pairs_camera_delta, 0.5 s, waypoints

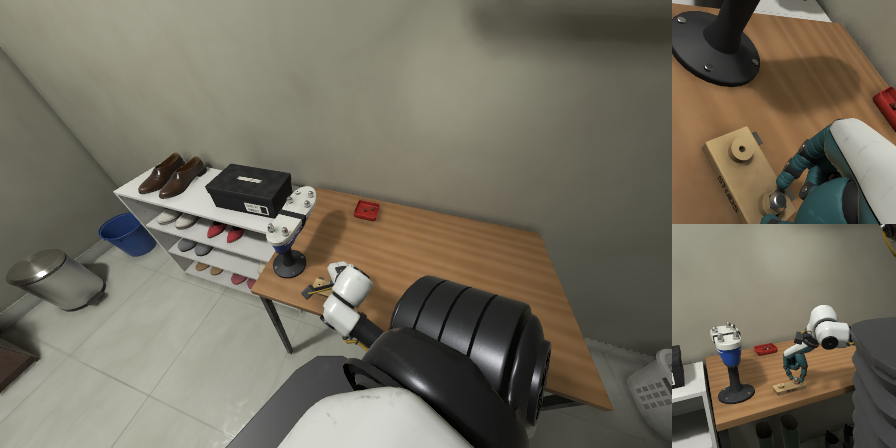R -1 202 713, -1 69 72, -21 -70 68, 13, tips 15 27 124, 15 67 125, 7 44 74, -10 41 66, -21 39 60. Base. Head -47 45. Camera 687, 1 -70 -72

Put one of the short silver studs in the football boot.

position x=+0 y=+0 z=+0 rotation rx=+0.1 ry=+0.0 rz=+0.1 grip=-8 thumb thumb_x=+0 thumb_y=+4 thumb_z=+0 index index_x=+0 index_y=-6 index_z=+0 middle middle_x=-1 middle_y=+0 middle_z=+0 ring ring_x=-1 ring_y=+0 ring_z=+0 little little_x=+0 little_y=+0 little_z=+0 | base forward=+0 left=+0 turn_left=+0.0 | head pan=+0.1 tilt=+0.0
